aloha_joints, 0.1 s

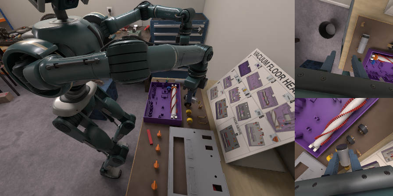R joints 104 11 -115 68 -68 75 82, 551 -56 100, 1 0 -100, 51 86 0, 28. L joints 106 45 -102 86 -79 90 -142, 519 261 163, 0 0 -100, -1 -100 0, 44. Torso joints 354. Base. Camera 430 -528 507, -13 74 -66, 99 14 -4
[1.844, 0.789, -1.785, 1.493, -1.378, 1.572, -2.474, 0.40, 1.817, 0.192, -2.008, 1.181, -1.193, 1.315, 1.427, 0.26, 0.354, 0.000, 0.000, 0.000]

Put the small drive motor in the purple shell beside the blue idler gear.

[1.844, 0.789, -1.785, 1.493, -1.378, 1.571, -2.474, 0.40, 1.812, 0.192, -1.965, 1.249, -1.218, 1.328, 1.156, 0.20, 0.354, 0.000, 0.000, 0.000]
